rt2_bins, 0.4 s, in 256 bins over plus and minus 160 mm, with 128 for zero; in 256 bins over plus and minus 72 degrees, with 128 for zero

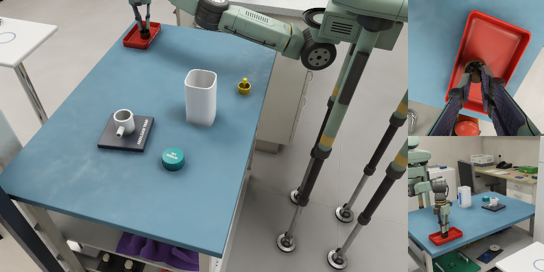R 899 -30 61, 0 0 -100, 90 43 0, 17. Base. Camera 183 1042 748, 27 -63 -73, -92 -39 0

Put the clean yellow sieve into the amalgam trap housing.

0 128 128 128 128 128 128 183 128 128 128
